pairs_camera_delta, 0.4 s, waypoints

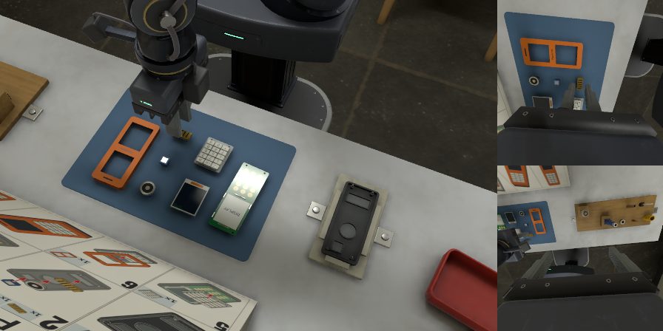R -321 -258 499, -3 50 87, -91 -36 18, 110. L -97 -62 661, -3 50 87, 40 -79 47, 19. Camera 1386, 3 -50 -87

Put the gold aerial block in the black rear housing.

R: position x=+0 y=-1 z=+0 | L: position x=+0 y=+10 z=+16 rotation rx=-0.1 ry=-0.2 rz=-0.2
